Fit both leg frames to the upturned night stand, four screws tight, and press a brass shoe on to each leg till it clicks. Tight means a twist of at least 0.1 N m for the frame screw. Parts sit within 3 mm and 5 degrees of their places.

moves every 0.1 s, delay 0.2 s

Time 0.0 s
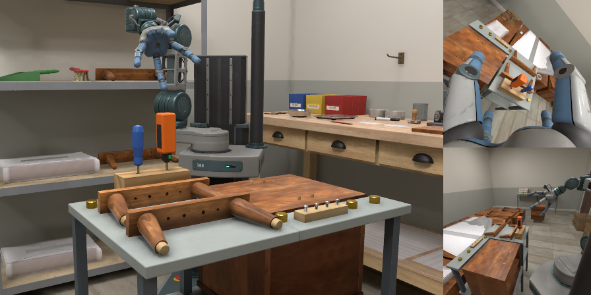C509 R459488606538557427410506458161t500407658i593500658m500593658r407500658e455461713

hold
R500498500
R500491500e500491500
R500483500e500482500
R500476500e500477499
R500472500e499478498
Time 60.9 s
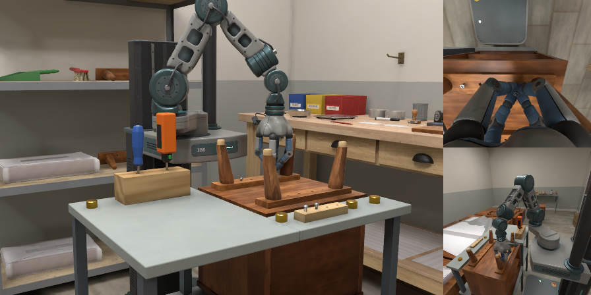C509 R540567608500600500598500480000t500490656i508500655m500509655r490500656e492449608

hold
R501505500
R501509500
R500511500
R500510500i488499493m499489494r514499492
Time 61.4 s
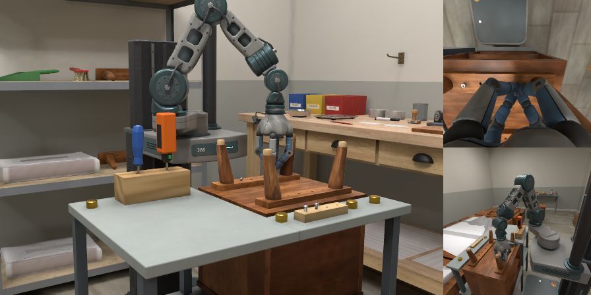C509 R540567608500600500598500480000t500490656i508500655m500509655r490500656e492449608

R499507500i488499493m499489494r514499492
Rt500508496i488499493m499489494r514499492
Ri488499493m499489494r514499492
Rt500508495i488499492m499489493r514499491
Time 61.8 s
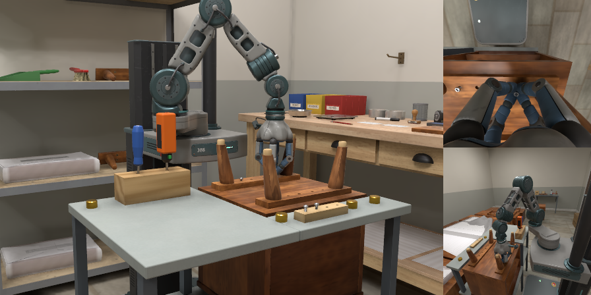C509 R540571608500600500598500480000t500490656i508500655m500509655r490500656e495450608

Ri488498492m499489494r514498491
Rt500504498i494499496m499495497r507499496
Rt500500501i500500501m500500501r500500501
Rt500498500i502500500m500502500r498500500
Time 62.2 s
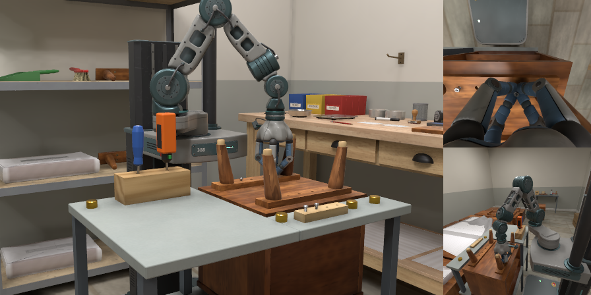C509 R540571608500600500598500480000t500490655i509500655m500509655r490500655e495450608

hold
Rm500501499
hold
hold
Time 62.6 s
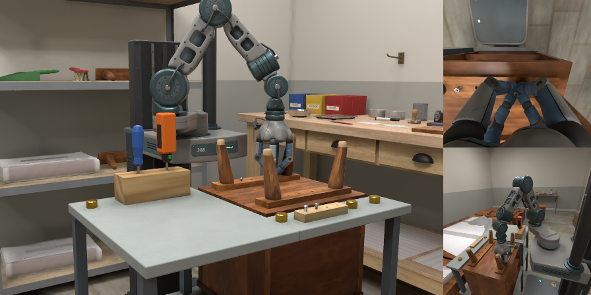C509 R540571608500600500598500480004t500488656i511500655m500511655r488500656e495450608

R500499500t500493501i507500501m500506501r494500501
Rt500492501i509500501m500508501r493500501
Rt500493501i508500501m500508501r493500501
R500497499i505500501m500505501
R501486499500500499500t500498501m500503501r497500501
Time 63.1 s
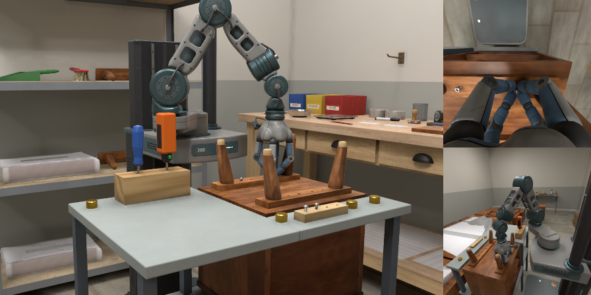C509 R540571608500600500598500480014t500482656i516500656m500516656r483500656e494450608

R502474496500500498500
R506467488499500494500i501500501
R512466477499500489500
R515473470498500485500
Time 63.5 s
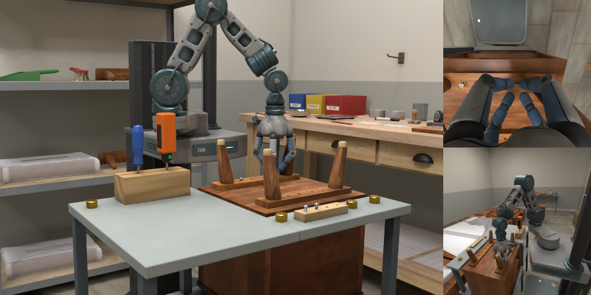C509 R541565607501600500598499480023t500479657i520500657m500521657r479500657e490448608

R516481466497500483500
R516487462495501482500
R516490459493501484500
R515492455493501489500
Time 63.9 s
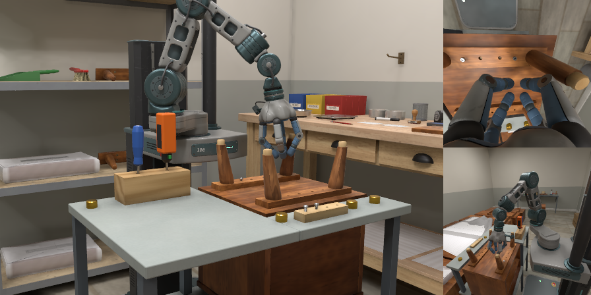C509 R547554595521598497596479480024t500478658i521500658m500521657r479500657e478444606

R515494452493501494500e504508491
R514497449494501497500e509509487
R512499449495501499500
R511500448495501500500
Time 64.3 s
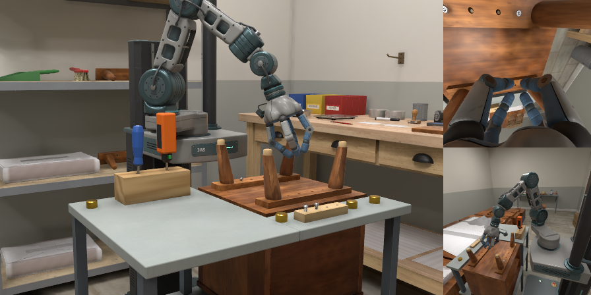C509 R553550576536592487591462482024t500478658i521500658m500521657r479500657e476445603

R509502448495501501500
R505503448496502503500
R504504448498502506500
R503505451502501510500
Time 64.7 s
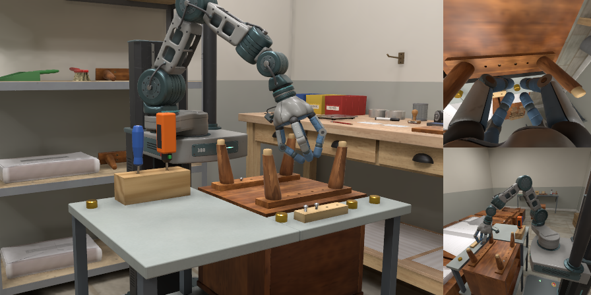C509 R557550554536591480591461483024t500478658i521500658m500521657r479500657e482449595

R501506454506500514500
R499507457508500515500
R499509459509501515500
R497512460509501514500
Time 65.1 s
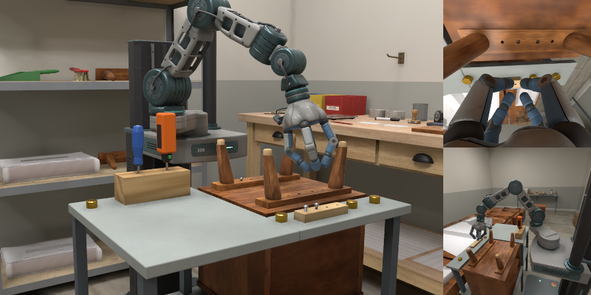C509 R557552533523596483595474481024t500478658i521500658m500521657r479500657e492456583

R495515462509500512500
R495517472506500507500
R496516483502500503500
R498509493500500501500
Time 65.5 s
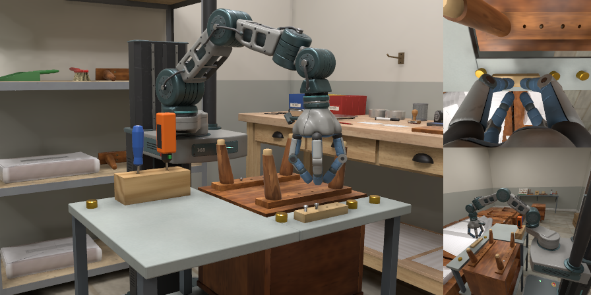C509 R555557517503600498598497479024t500478658i521500658m500521657r479500657e506469568

hold
hold
R500500500
hold
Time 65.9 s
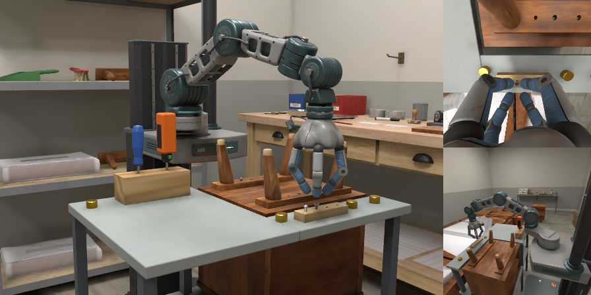C509 R554562512500600500598500479024t500478658i521500658m500521657r479500657e509474564

R500505500
R500512500
R500518500
R500519499
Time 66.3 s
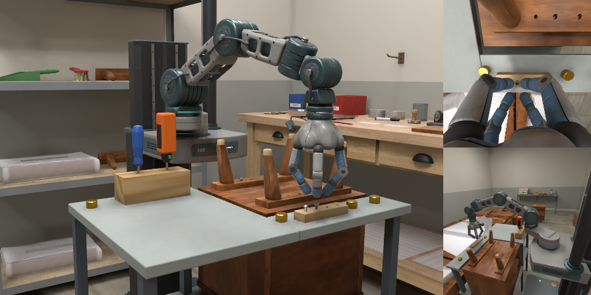C509 R554562512500600500598500479024t500478658i521500658m500521657r479500657e509474564

R500514500
R500507500
hold
hold
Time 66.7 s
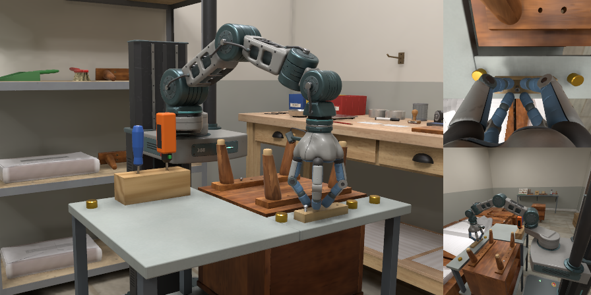C509 R554569512500600500598500479024t500478658i521500658m500521657r479500657e510477563

R500500500t500505500i494500500m500496501r505500500
hold
R500501500t500506500i494500500m500495500r505500500
Rt500506500i494500500m500494500r505500500
Rt500506500i494500500m500494500r505500500
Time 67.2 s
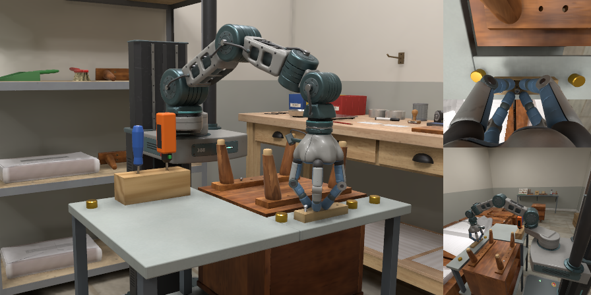C509 R554570512500600500598500479018t500482658i518500658m500519658r482500658e510477563

Rt500506500i494500500m500495500r505500500
Rt500503498i496500498m500496498r503500498
Rt500506496i490500494m500489494r510500494
Rt500510493i483500489m500482489r517500490
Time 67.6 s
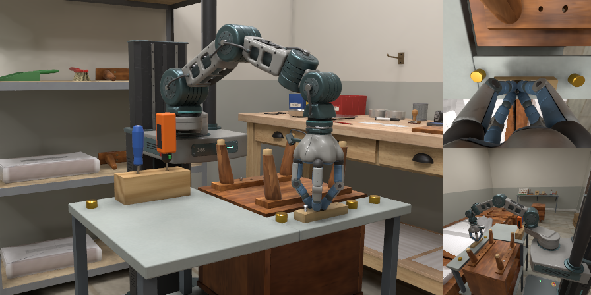C509 R554570512500600500598500479008t500487659i513500659m500514659r486500658e510477563

R500498500t500512493i482500488m500481488r518500489
R500487500t500511494i483500490m500482489e496496503
R500475501499500500500r518500489e494491506
R501471507497500497500i484500491r518500490
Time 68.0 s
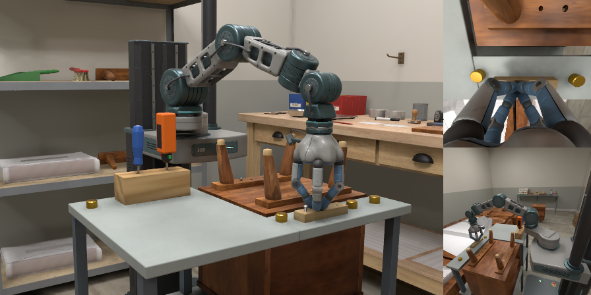C509 R554570512500600500598500479005t500489657i511500657m500513657r486500657e510477563

R503474515494500494500
R505480522491500491500
R505486528489500488500
R506491533490500487500
